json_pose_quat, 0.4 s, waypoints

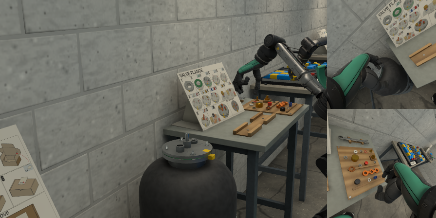R 421 -221 168, -1 0 -100, 77 -63 0, 15, tips 17 26 106, 17 68 108, 6 43 74, -10 40 66, -21 39 59. L 339 398 232, -1 -1 -100, -99 -17 1, 44, tips 15 -17 125, 24 -76 125, 6 -77 125, -10 -40 66, -22 -39 60. Base. Camera -428 1735 567, 65 -71 -26, -74 -67 -3
{"right": {"position": [0.421, -0.221, 0.168], "rotation": [0.001, 0.903, 0.429, -0.004], "gripper": 0.015, "thumb": [0.017, 0.026, 0.106], "index": [0.017, 0.068, 0.108], "middle": [0.006, 0.043, 0.074], "ring": [-0.010, 0.040, 0.066], "little": [-0.021, 0.039, 0.059]}, "left": {"position": [0.339, 0.398, 0.232], "rotation": [0.004, 0.765, -0.644, 0.000], "gripper": 0.044, "thumb": [0.015, -0.017, 0.125], "index": [0.024, -0.076, 0.125], "middle": [0.006, -0.077, 0.125], "ring": [-0.010, -0.040, 0.066], "little": [-0.022, -0.039, 0.060]}, "base": [0.000, 0.000, 0.000]}

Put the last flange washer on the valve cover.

{"right": {"position": [0.421, -0.220, 0.169], "rotation": [-0.003, 0.903, 0.429, 0.000], "thumb": [0.017, 0.025, 0.106], "little": [-0.021, 0.039, 0.058]}, "left": {"rotation": [0.005, 0.764, -0.645, 0.002], "ring": [-0.010, -0.040, 0.067], "little": [-0.021, -0.040, 0.059]}, "base": [-0.005, -0.066, -0.044]}
